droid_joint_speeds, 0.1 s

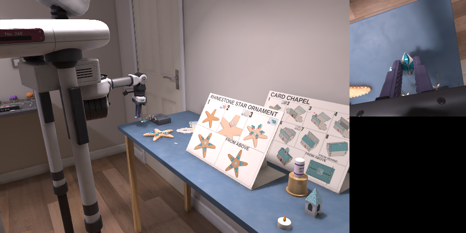R joints -76 90 90 74 95 96 -164, 696 406 79, -12 9 -99, 25 97 6, 19. Torso joints 624. Base. Camera -177 -952 555, 62 72 -30, 75 -66 -4

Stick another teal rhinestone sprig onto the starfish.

[-0.45, 0.08, 0.03, 1.04, 0.41, -0.46, 0.42, 1.00, 0.000, 0.000, 0.000, 0.00]
